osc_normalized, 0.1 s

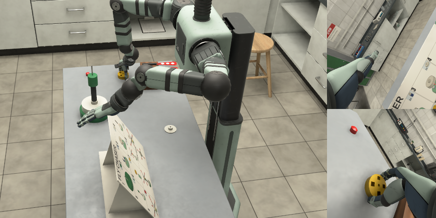R 302 -469 15, -1 0 -100, 21 -98 0, 54, tips 13 7 105, 20 75 106, 5 73 105, -8 34 53. L 470 312 320, 1 0 -100, -96 27 0, 25, tips 47 -87 62, 23 -120 82, 3 -129 85, -15 -122 82. Base. Camera 547 1464 1292, -19 -77 -61, -98 21 4

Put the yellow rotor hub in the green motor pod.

[0.000, 0.000, 0.017, 0.000, 0.000, 0.000, 0.02, 0.000, 0.000, 0.000, 0.001, -0.008, 0.000, 0.001, -0.006, -0.002, 0.000, 0.000, 0.000, 0.000, 0.000, 0.000, 0.000, 0.000, 0.000, 0.39, 0.000, 0.000, 0.000, 0.000, 0.000, 0.000, 0.000, 0.000, 0.000, 0.000, 0.000, 0.000, 0.000, 0.000, 0.000]
